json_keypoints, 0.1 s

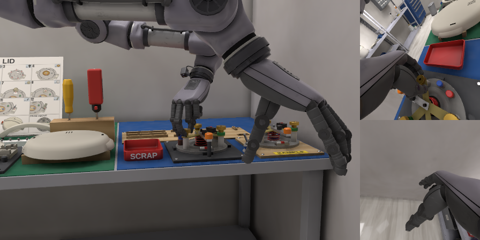R 623 -8 113, 0 0 -100, 100 0 0, 96, tips 15 -12 123, 26 105 124, 5 106 125, -16 106 122, -40 102 103. L 345 409 59, 2 0 -100, 31 95 1, 28, tips 15 -25 124, 22 -68 125, 5 -68 125, -11 -41 66, -27 -38 59. Base. Camera 627 -523 253, -30 94 -17, 95 30 -1
{"right": {"points": [622.4, -8.0, 233.1, 564.6, -8.1, 113.0, 680.6, -8.1, 113.2], "thumb": [15.0, -12.0, 123.1], "index": [25.9, 105.4, 124.4], "middle": [5.0, 106.3, 125.3], "ring": [-16.1, 106.2, 121.7], "little": [-39.7, 102.0, 103.2]}, "left": {"points": [343.4, 408.3, 179.3, 353.0, 431.7, 59.5, 337.9, 386.1, 59.0], "thumb": [15.5, -25.2, 124.4], "index": [22.4, -68.5, 125.2], "middle": [5.0, -68.1, 125.4], "ring": [-11.4, -40.5, 65.5], "little": [-27.1, -37.8, 59.3]}, "base": [0.0, 0.0, 0.000]}

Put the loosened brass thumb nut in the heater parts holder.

{"right": {"points": [622.4, -8.3, 233.0, 564.4, -8.4, 113.0, 680.4, -8.3, 113.0]}, "left": {"points": [346.3, 406.2, 181.3, 358.6, 427.2, 61.4, 333.8, 386.6, 61.2], "thumb": [15.4, -25.3, 124.4], "index": [22.3, -68.0, 125.2], "ring": [-11.6, -40.4, 65.0], "little": [-27.2, -37.9, 59.2]}}
